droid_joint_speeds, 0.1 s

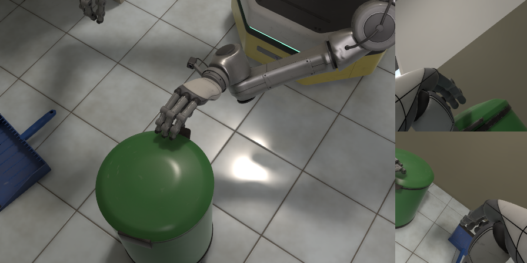R joints 40 59 -27 109 -131 81 -138, 617 -271 495, 0 0 -100, 100 0 0, 104, tips 9 -10 133, 25 112 135, 7 113 135, -11 113 131. L joints 41 9 -65 51 -74 -60 125, 770 -18 372, 89 1 -46, -46 -1 -89, 56, tips 13 -14 134, 24 -85 135, 6 -86 135, -11 -87 132. Torso joints 266. Camera 1123 328 1264, -38 -29 -88, -57 82 -2

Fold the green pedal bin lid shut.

[0.00, 0.00, 0.00, 0.00, 0.00, 0.00, 0.00, 0.00, 0.000, 0.000, 0.000, 0.000, 0.000, 0.000, 0.000, 0.000, 0.000, 0.000, 0.000, 0.000, 0.15, -0.04, 0.00, -0.32, -0.02, 0.12, 0.24, 0.50, 0.001, -0.014, 0.000, 0.000, 0.000, 0.000, 0.000, 0.000, 0.000, 0.000, 0.000, 0.000, 0.000]
